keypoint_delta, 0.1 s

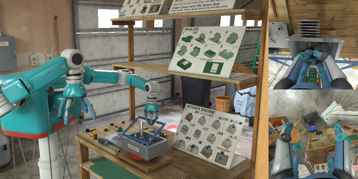R -220 307 981, 1 100 1, 32 -1 95, 126, tips 0 -73 123, 72 0 123, 0 72 123, -72 0 123. L 91 536 1544, -3 100 3, 100 3 -6, 0, tips 0 7 125, 7 0 125, 0 -7 125, -7 0 124. Base. Camera 751, 0 21 98, 100 2 0

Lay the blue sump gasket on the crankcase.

R500500500i500500500r500500500 L502504502505501499496501499t500493497i490500495m500509496r508500496 B500500500
